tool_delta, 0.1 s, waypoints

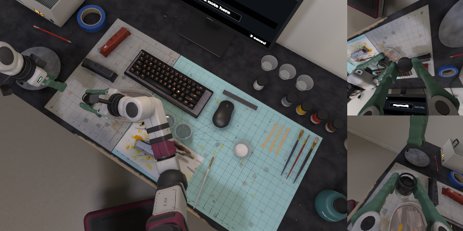R -254 877 316, -83 48 29, 33 -1 94, 29. L -340 818 350, 32 94 9, -76 19 62, 33. Camera 1015, 2 96 29, 100 -2 0

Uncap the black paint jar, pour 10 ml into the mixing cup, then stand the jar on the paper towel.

R499501499500500500471 L515510523499499512468
